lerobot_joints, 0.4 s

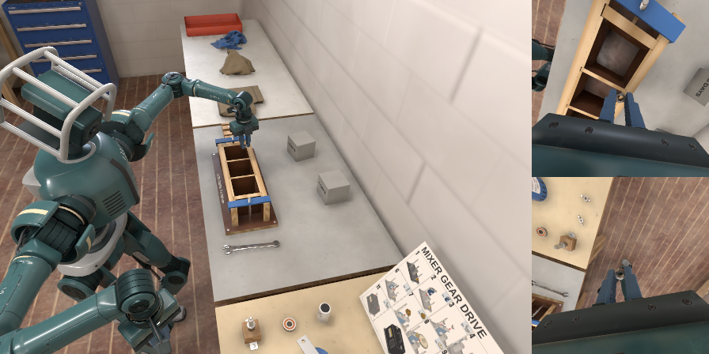R joints 129 78 -109 109 -77 105 65, 377 -398 294, 1 0 -100, -57 -82 0, 16. L joints 120 78 -121 97 -85 88 143, 418 460 187, 0 1 -100, 81 59 1, 16. Torso joints 419. Base. Camera 639 -679 1065, -8 73 -68, 99 12 1
{"right_j1.pos": 128.7, "right_j2.pos": 78.3, "right_j3.pos": -109.5, "right_j4.pos": 108.6, "right_j5.pos": -76.9, "right_j6.pos": 104.7, "right_j7.pos": 65.3, "right_grip.pos": 15, "left_j1.pos": 119.8, "left_j2.pos": 78.0, "left_j3.pos": -120.8, "left_j4.pos": 97.2, "left_j5.pos": -84.9, "left_j6.pos": 87.6, "left_j7.pos": 143.5, "left_grip.pos": 15, "t1.pos": 418.6, "forward.pos": 0.0, "left.pos": 0.0, "turn_left.pos": 0.0}

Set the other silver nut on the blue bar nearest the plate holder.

{"right_j1.pos": 128.7, "right_j2.pos": 78.0, "right_j3.pos": -109.5, "right_j4.pos": 108.7, "right_j5.pos": -76.8, "right_j6.pos": 104.8, "right_j7.pos": 65.5, "right_grip.pos": 0, "left_j1.pos": 119.6, "left_j2.pos": 77.9, "left_j3.pos": -120.9, "left_j4.pos": 96.9, "left_j5.pos": -84.8, "left_j6.pos": 87.5, "left_j7.pos": 143.2, "left_grip.pos": 0, "t1.pos": 418.6, "forward.pos": 2.9, "left.pos": 20.1, "turn_left.pos": 3.6}
